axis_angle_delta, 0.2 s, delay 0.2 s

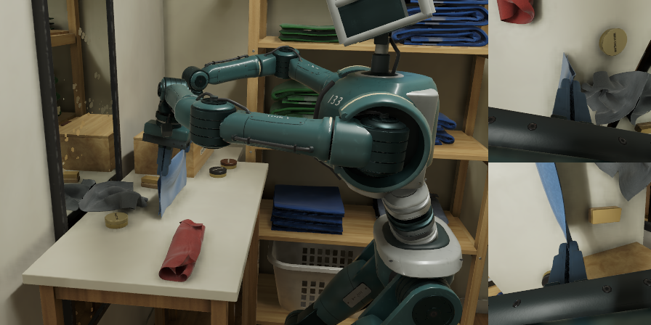R 526 -297 133, 15 -2 -99, 99 -3 16, 2. L 534 -78 133, 15 -1 -99, 99 -4 15, 2. Base. Camera 191 1116 542, 11 -95 -30, -99 -12 2

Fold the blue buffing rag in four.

right position: -1.3 0.0 -2.6; rotation: 0.00 -1.00 0.00 8.8; gripper: 0.0
left position: -1.3 0.0 -2.6; rotation: 0.00 -1.00 0.00 8.4; gripper: 0.0
